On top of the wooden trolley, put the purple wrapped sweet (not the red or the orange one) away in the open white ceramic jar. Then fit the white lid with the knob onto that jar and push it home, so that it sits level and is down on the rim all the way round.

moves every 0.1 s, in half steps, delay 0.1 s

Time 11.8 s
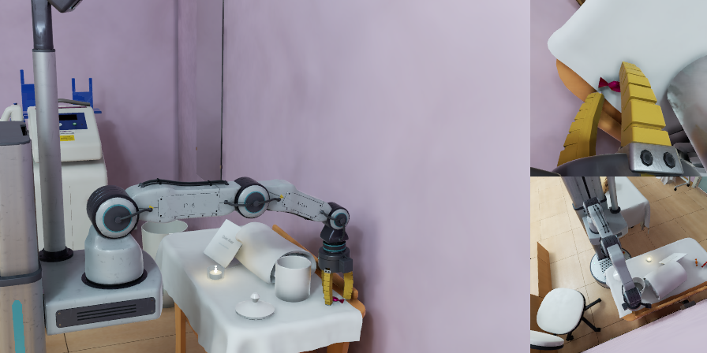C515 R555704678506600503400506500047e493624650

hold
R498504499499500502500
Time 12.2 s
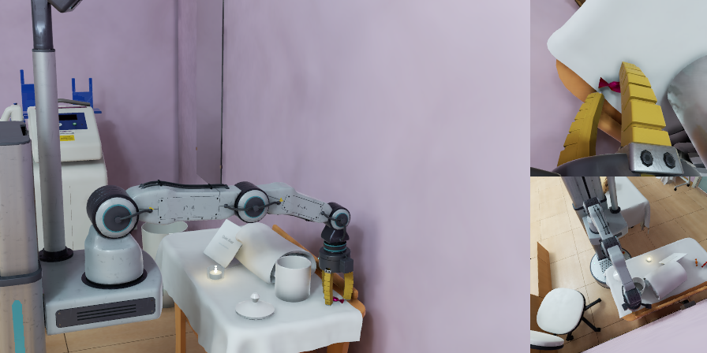C515 R555704678505600502400505500046e493627650

R498500499
R498496499500500500490
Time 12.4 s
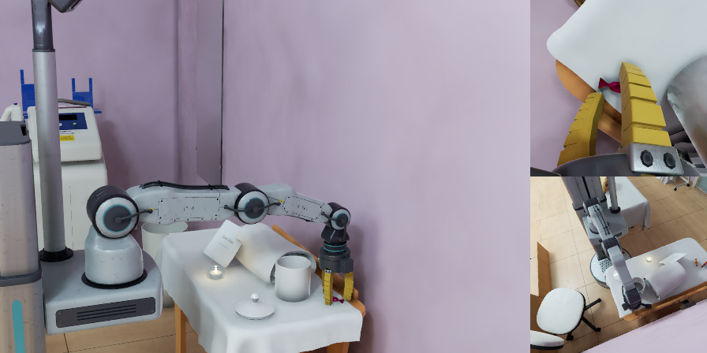C515 R555704678505600502400505500046e493627650

R501496498500500500490
R501498498500500500490
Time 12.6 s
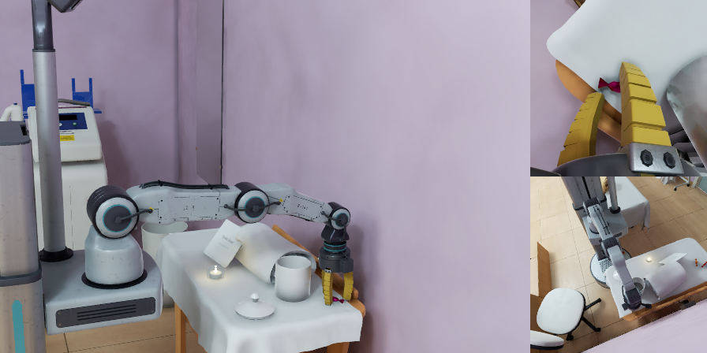C515 R555704678504600502400504500046e493627650

hold
R500498500500500500490
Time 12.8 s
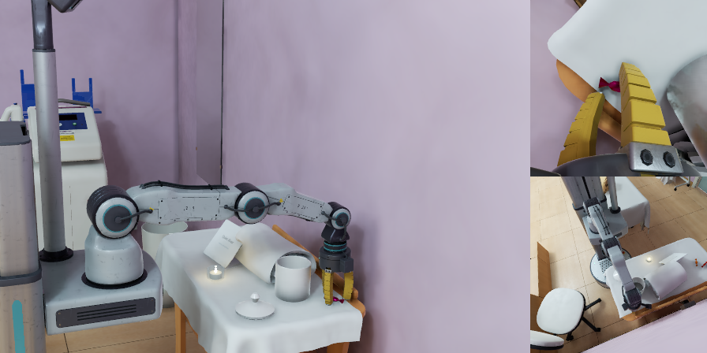C515 R555704678504600502400504500042e493627650

R500498500500500500490
R500498500500500500482
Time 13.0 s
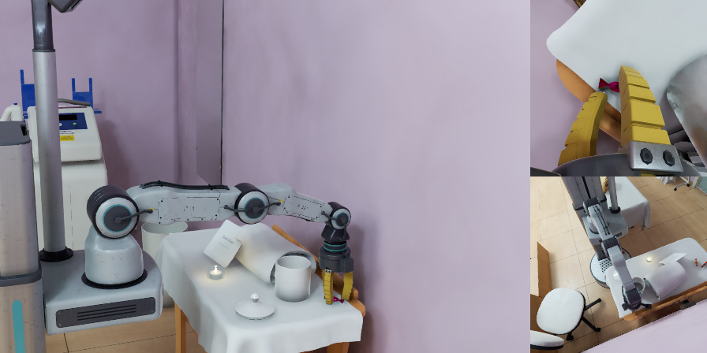C515 R555704678504600502400504500034e493628650

hold
R499500497
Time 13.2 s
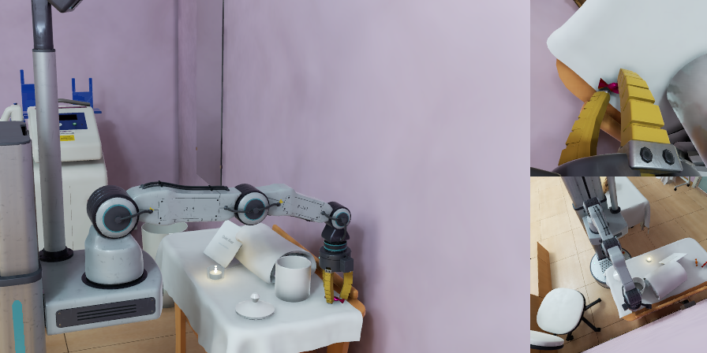C515 R555704678504600502400504500025e493628650

hold
hold
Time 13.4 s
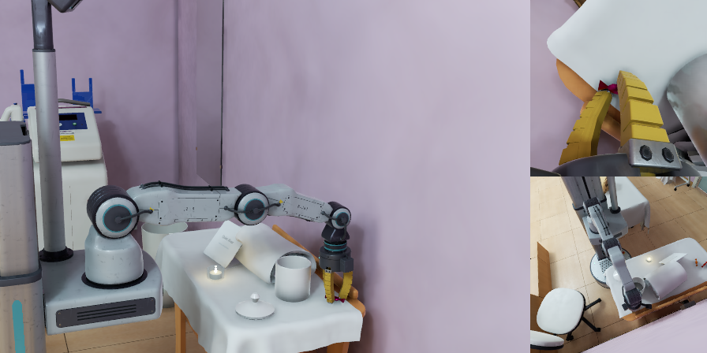C515 R555704678504600502400504500021e493628650

R498482499501500498500
R500464500503498495500
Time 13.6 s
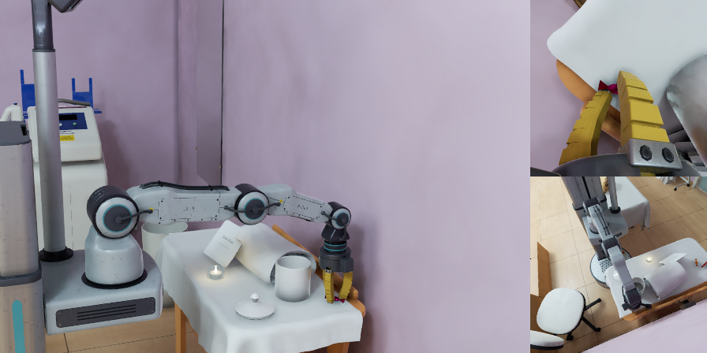C515 R555704678504600502400504500021e493628650

R500452500504494489500
R499454497507490483500
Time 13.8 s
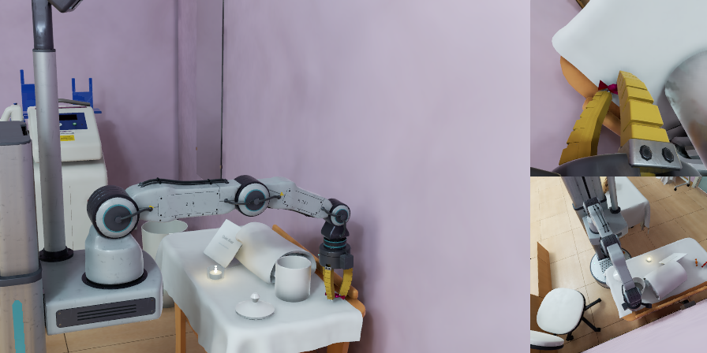C515 R555700678506600503400506500021e493620650

R501452498506488481500
R501446498508484474500
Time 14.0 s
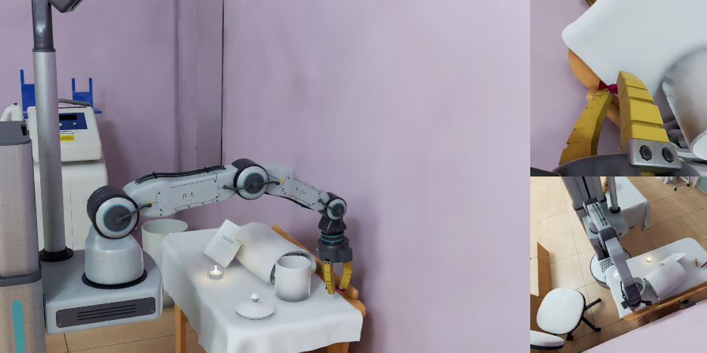C515 R555695678512599505401512496021e492608650

R503436499510480466500
R496428500510476462500
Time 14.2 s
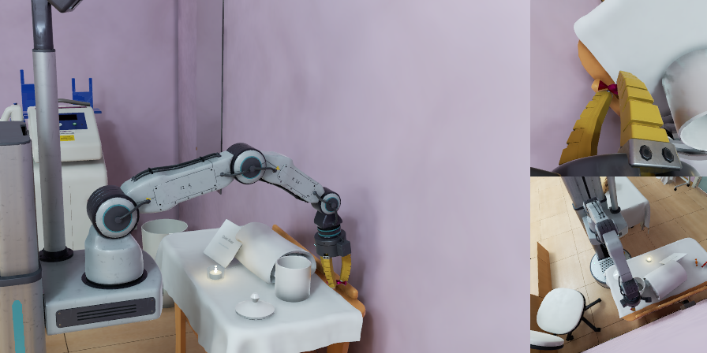C515 R556690678521597509403521491021e490598649

R483422502504468461500
R465426505499462465500
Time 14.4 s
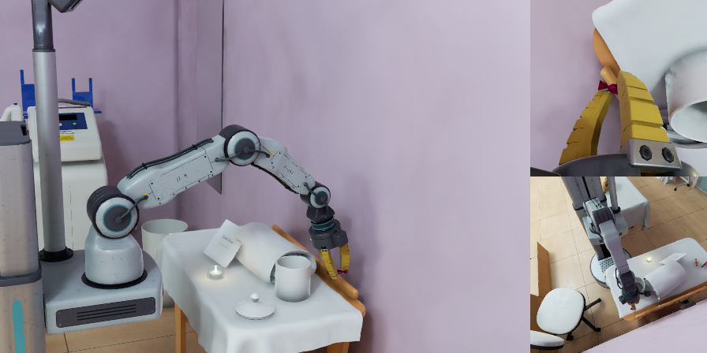C515 R555682678534593515408536484021e485587647

R434450511487456481500
R409476515479452500500
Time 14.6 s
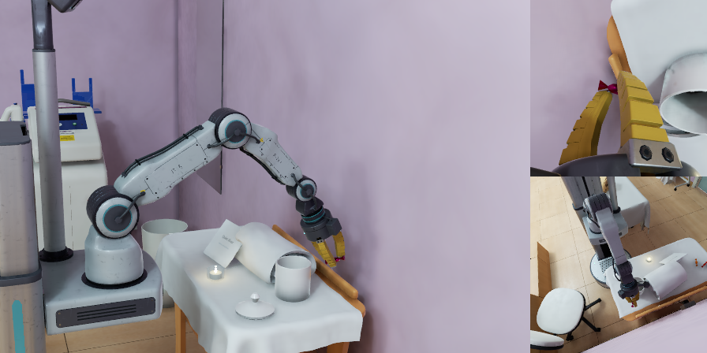C515 R552673679544588520417548471021e479576645

R398496518474454513500
R401508517475458520500
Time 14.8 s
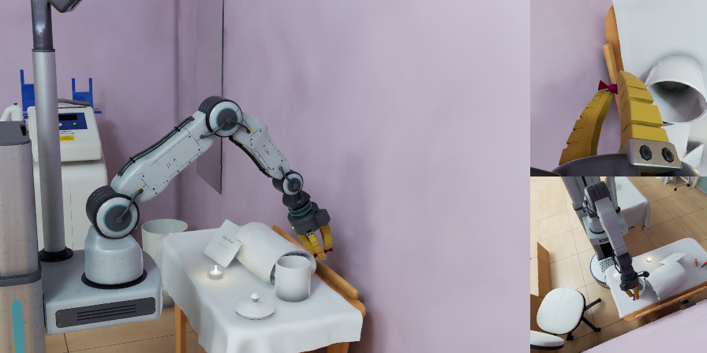C515 R542670681542588521425547453021e474570646

R420512515479466518500
R443510511485476514500
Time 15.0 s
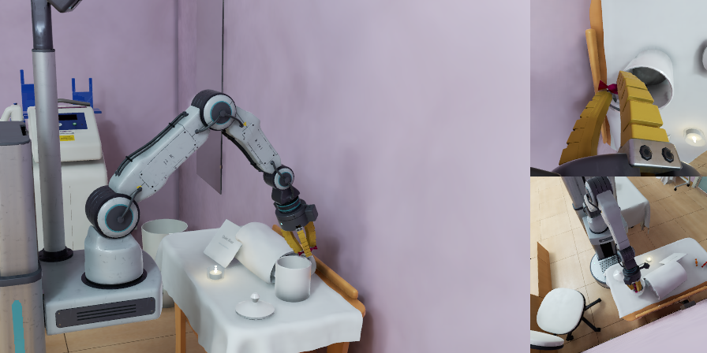C515 R532671683533593519431537437021e471568647

R471506507492488509500
hold
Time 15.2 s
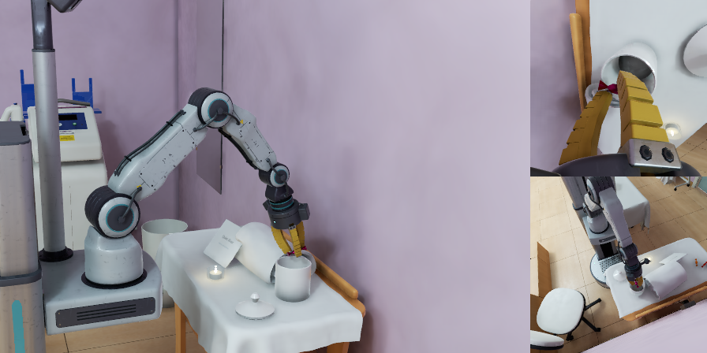C515 R525672684526595516436530429021e469567649

R498500499
R499500497500500500500
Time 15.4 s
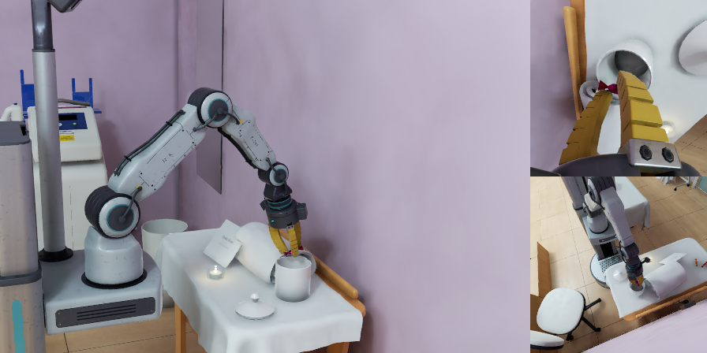C515 R524672684525596515437528428021e469567649

hold
R503506499498500503500
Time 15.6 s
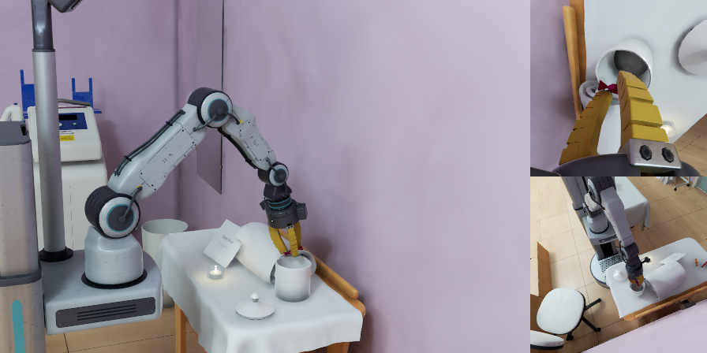C515 R524672684525596515437528427021e469567649

R504528500493500512500
R506546501490500517500
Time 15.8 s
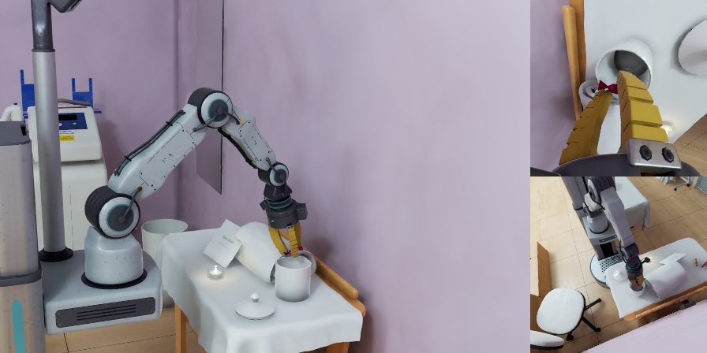C515 R524672684524596515437527427021e469568650

R507552499491500516500
R507546499495500509500
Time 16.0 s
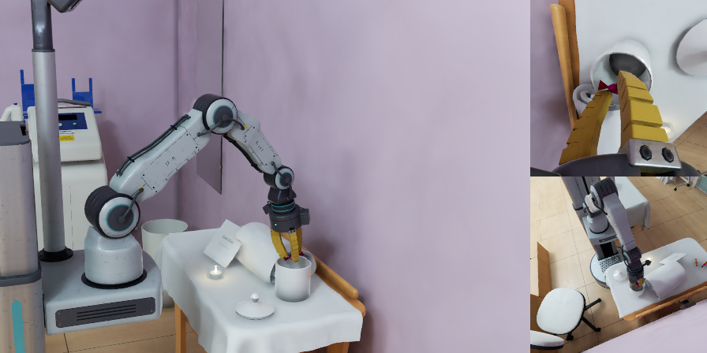C515 R525677685517598511435520426021e473573652

R506540501
R503532502500500500510
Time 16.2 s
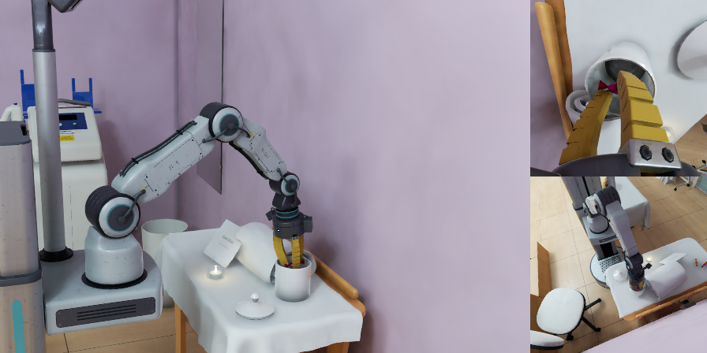C515 R525683685513599508435515426021e476577654

R502516501500500500507
R501504498
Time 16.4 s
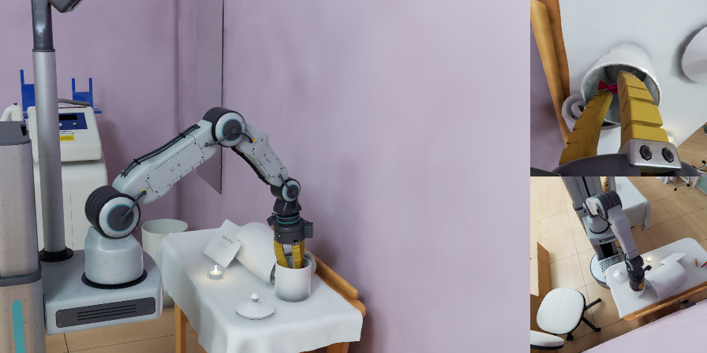C515 R526686685513599508435515426021e477580655

hold
hold
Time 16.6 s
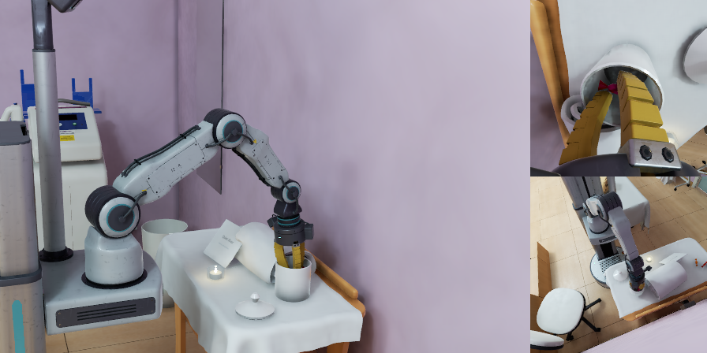C515 R526687685513599508435515426021e477581655

hold
hold
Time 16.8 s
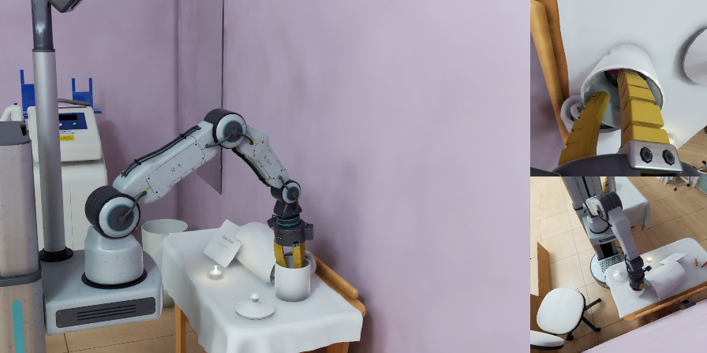C515 R526687685513599508435515426029e478581655

hold
R497476496
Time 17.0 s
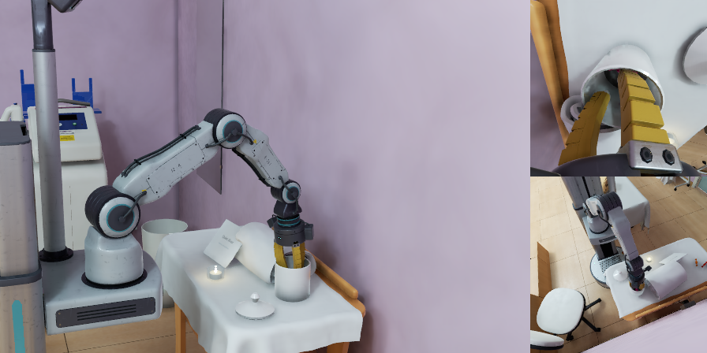C515 R526687685513599508435515426029e478581655

R494452494501500498500
R487440490502492497500
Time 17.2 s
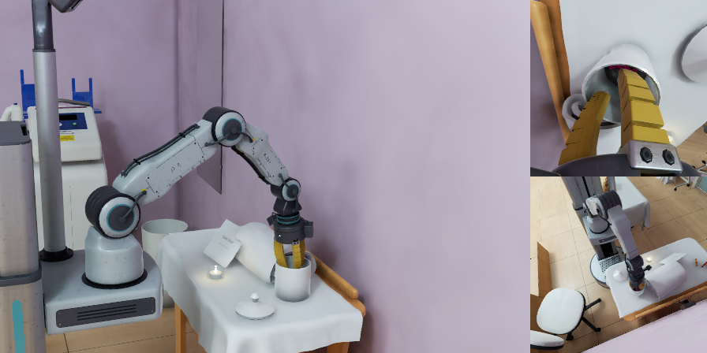C515 R526684685514599508435515426029e477579654

R483444486501482494516
R480462479500468488500
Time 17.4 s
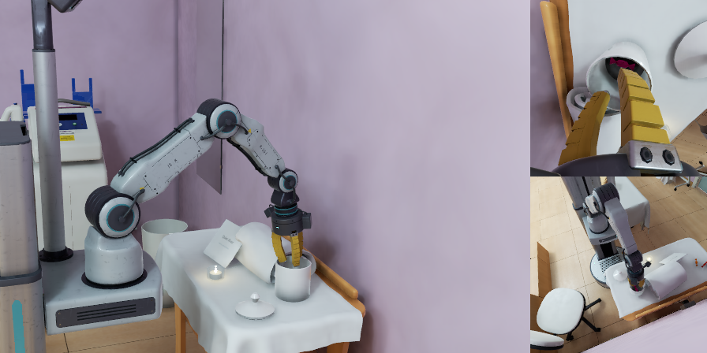C515 R524677684515598509438517423029e474574652

R478482474497456485500
R476492473495450484500
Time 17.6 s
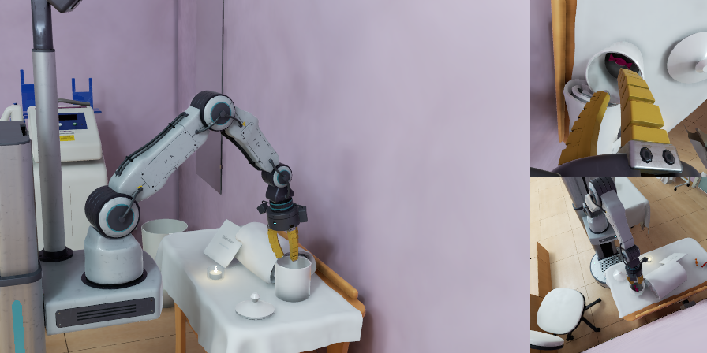C515 R522674682519598511450519415029e471569650

R475494472494448483500
R475496472494448483500
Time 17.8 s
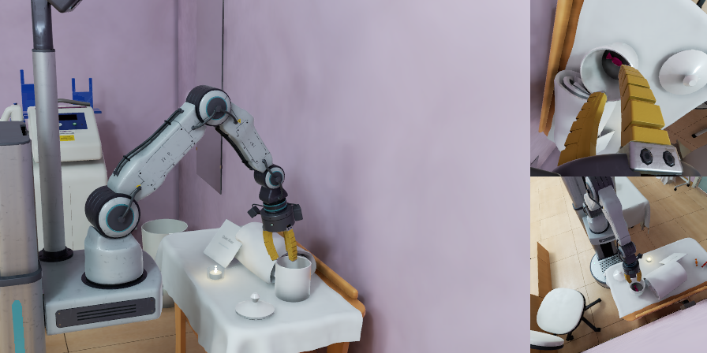C515 R519673679523596514469520407043e468565648

R476496473492450482500
R475498472490450481500
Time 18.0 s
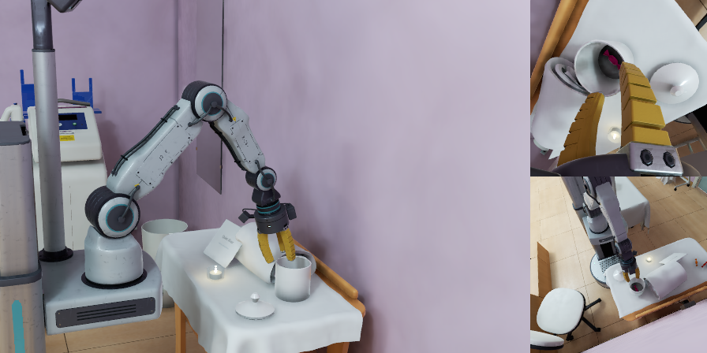C515 R516673676527595516489519402046e466563646

R473500471490450481500
R474502469488450480500
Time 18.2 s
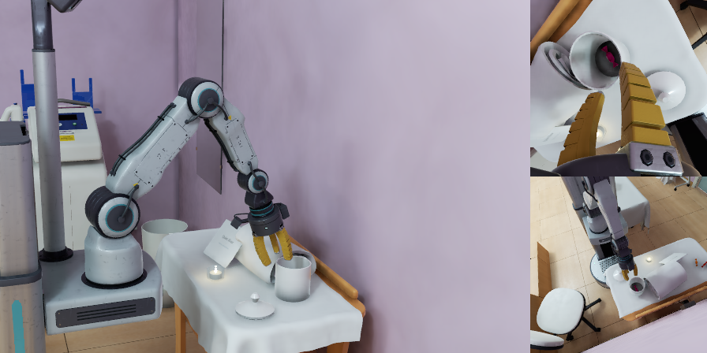C515 R513673673530594518509516402046e464560644

R472506468487452479500
R470510467487452479500
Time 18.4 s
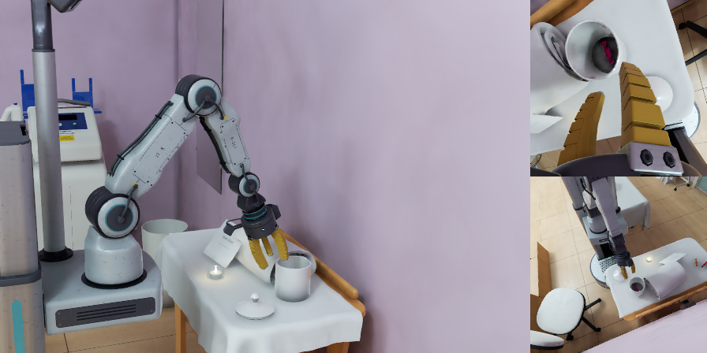C515 R510673670535592520529510405046e463559643

R467514465484452479500
R466520462482452479500
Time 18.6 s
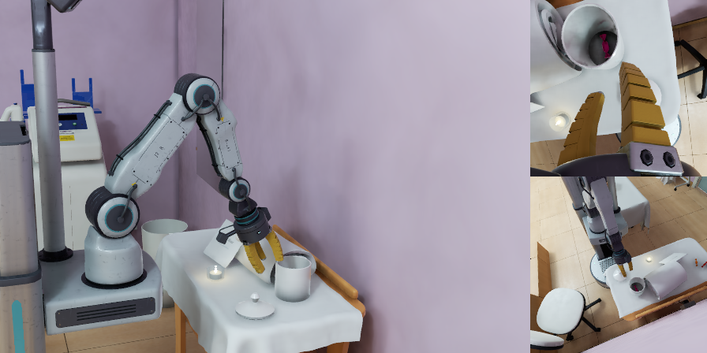C515 R506674667538590521546501411046e462558642

R465526460480454482500
R464534459477458492500
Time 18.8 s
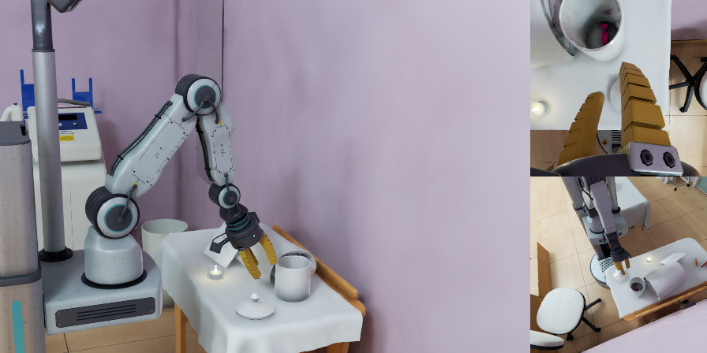C515 R502677663542588522561491421046e463558641

R464536461476464502500
R472528468479472509500
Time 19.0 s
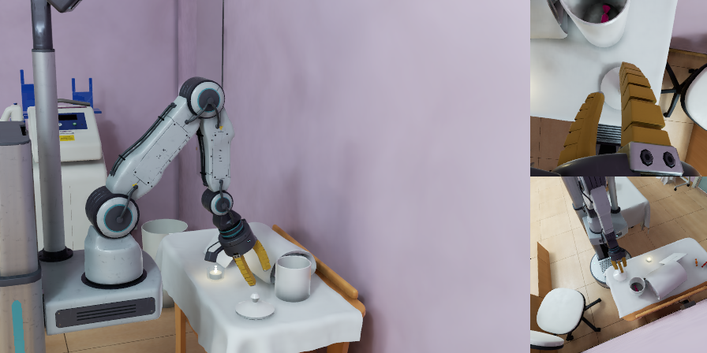C515 R498681658540589520572483432046e465560641

R482520479486482508500
R492510489493492505500
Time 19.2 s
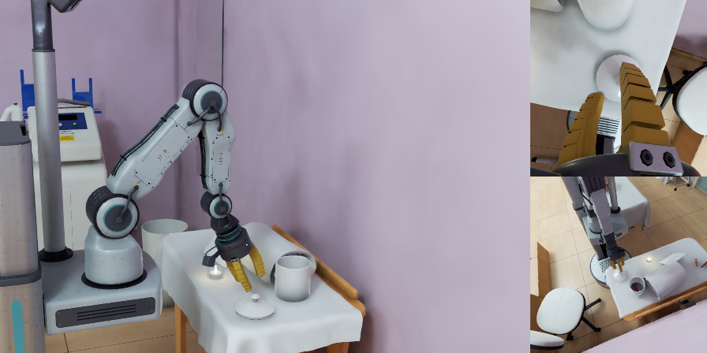C515 R495683656535592517578481441046e467561641

R498504495
hold
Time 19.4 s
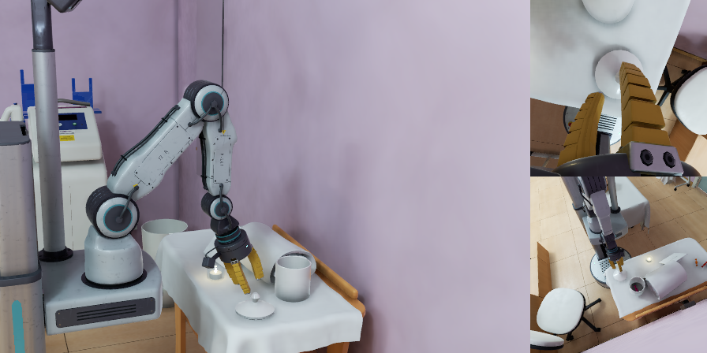C515 R495684655534593516580481443046e467562641

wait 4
R501502498
hold
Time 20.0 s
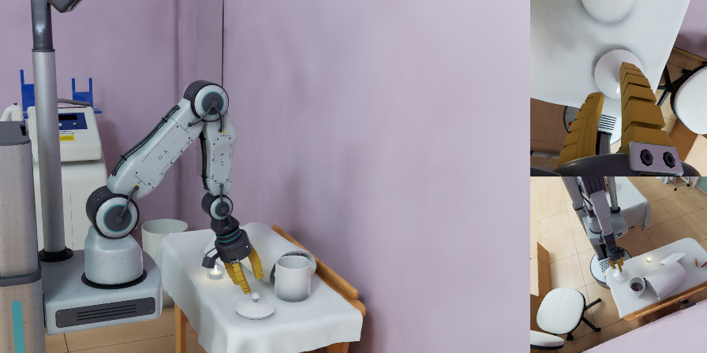C515 R495684655534593516580481443046e467562641

hold
hold
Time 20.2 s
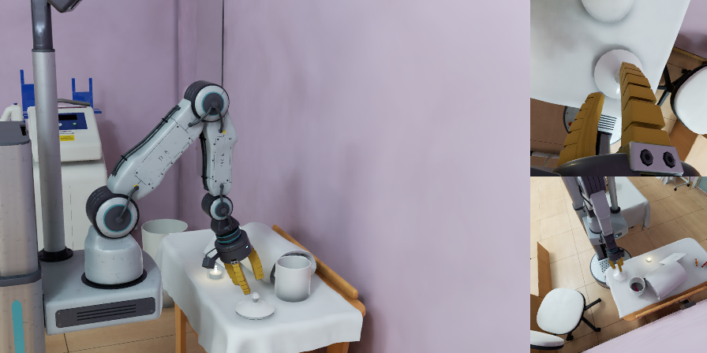C515 R495684655534593516580481443046e468562641

R507516499502500497500
R514530499504502493500
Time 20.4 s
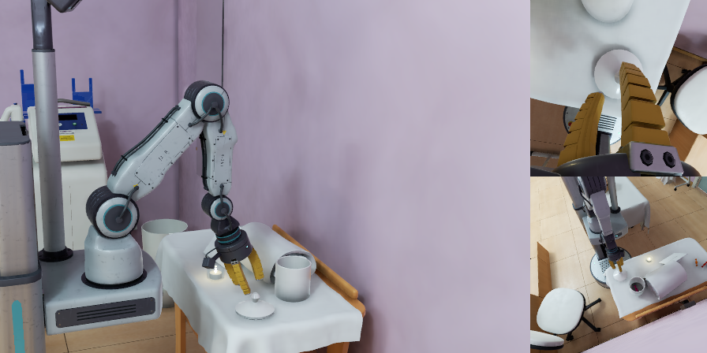C515 R495685655534593517580481443046e468562641

R516536500505502491500
R515534502506502490500
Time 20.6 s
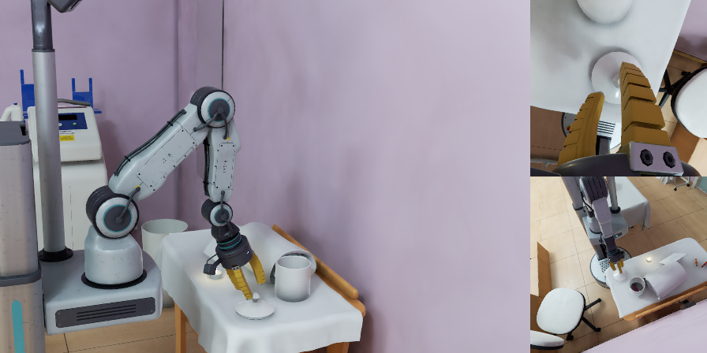C515 R497689655537591517579480442046e471566643

R513528501506500490500
R511522501505500491500
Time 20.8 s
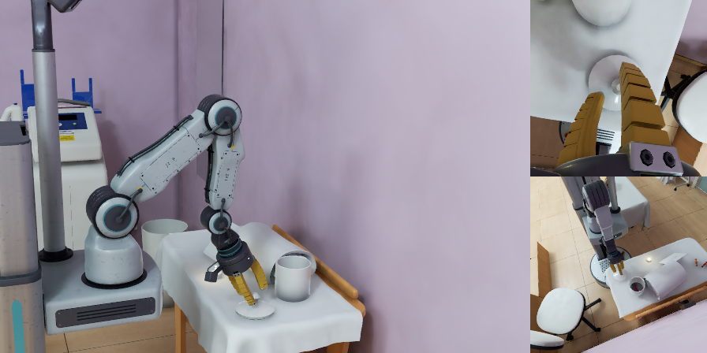C515 R498692655540589519577478441046e475570644

R508518502504500493500
R506514501503500495500
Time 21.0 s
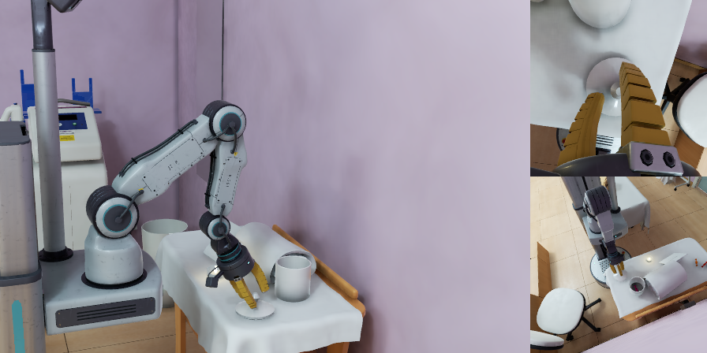C515 R499695655543588520577476440046e478574645

R503508499502500497500
hold
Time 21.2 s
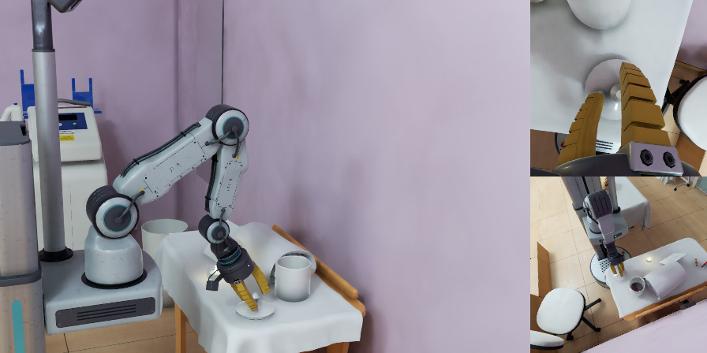C515 R500696656545587521576475440046e479577646

hold
hold
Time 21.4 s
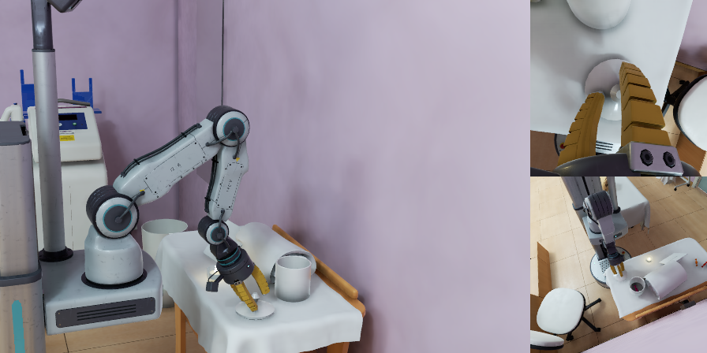C515 R500696656545587521576475440046e480577646

R501500498500500500460
R501500498500500500460
R501500498500500500460
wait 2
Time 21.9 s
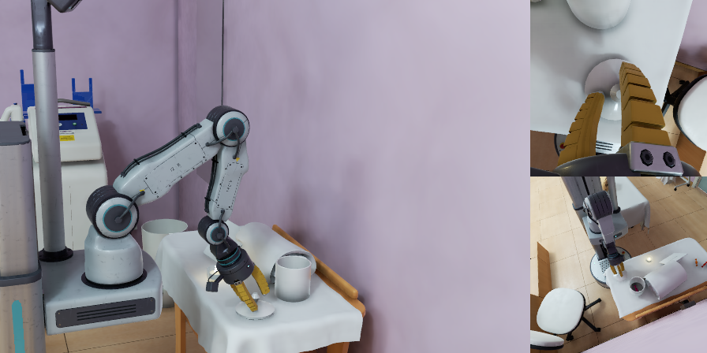C515 R500696656545587521576475440046e480577646

R500500500500500500460
R500500500500500500466
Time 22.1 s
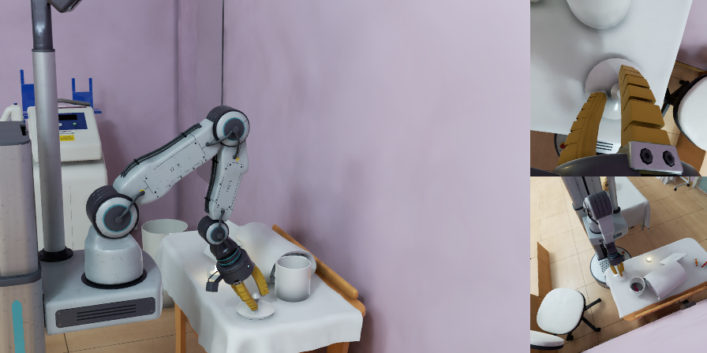C515 R500696655545587521576475440034e480577646

hold
hold
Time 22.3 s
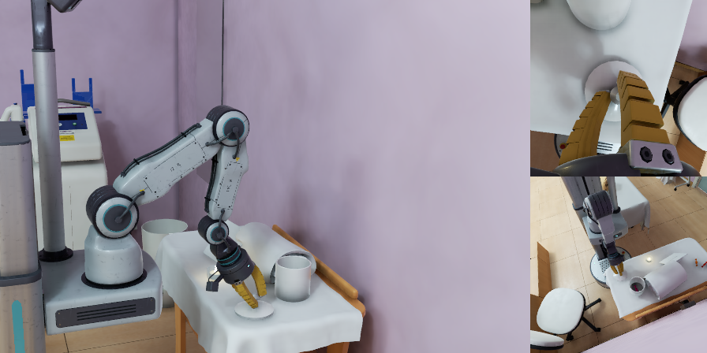C515 R500696656545587521576475440022e480577646

R499502497
hold
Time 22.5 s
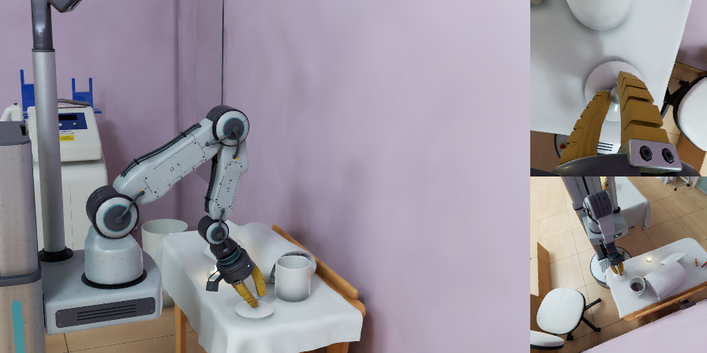C515 R500696656545587521576475440020e480577646

hold
R499484497498500503500
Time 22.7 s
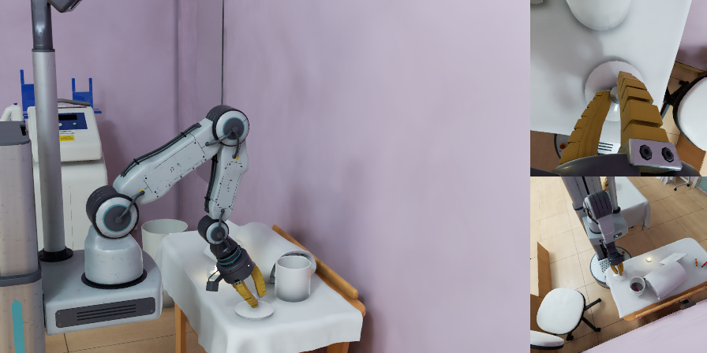C515 R500696656545586521576475440020e480577646

R500464500497500505500
R503442502498500503500
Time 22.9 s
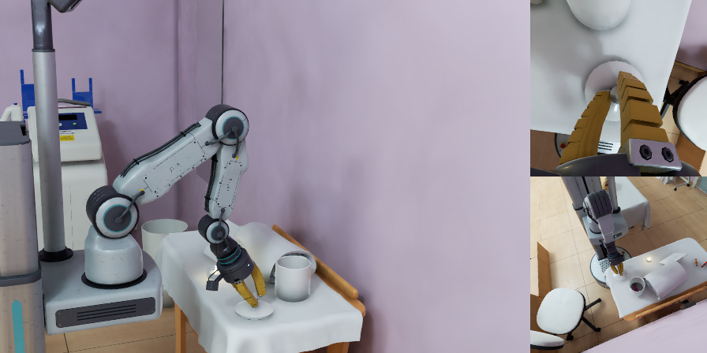C515 R500694656545587521576475440020e479575645

R504426505
R507410508501498498500
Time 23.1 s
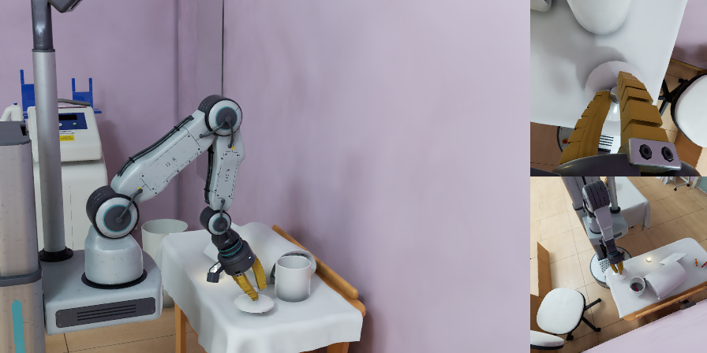C515 R500689656543588520577476441019e474569643

R514404515502498497500
R529410530502496497500
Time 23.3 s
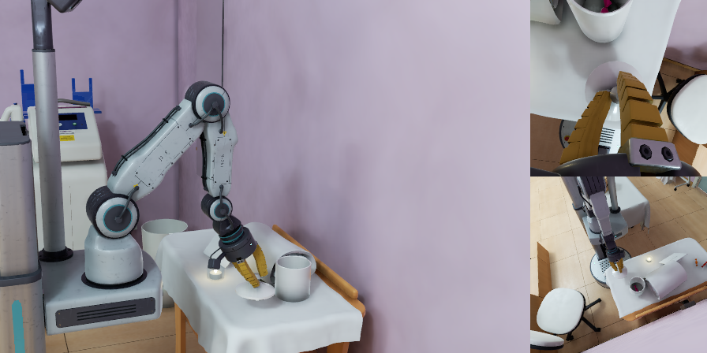C515 R501679657544588521577476441019e466560640

R542424547500492500500
R556452564499490502500
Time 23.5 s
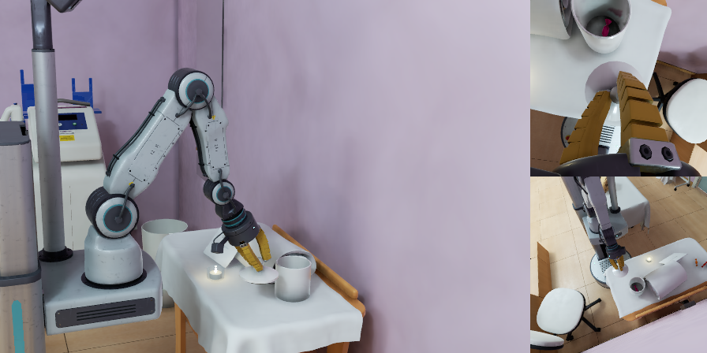C515 R503669660544587522577475442019e457553637

R565478576499490502500
R569496578499492502500
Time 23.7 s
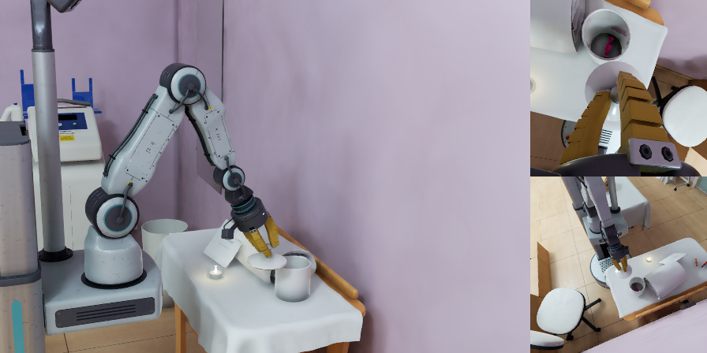C515 R509663666543587523580475445019e455552637

R564502573499494502500
R549504560500494500500
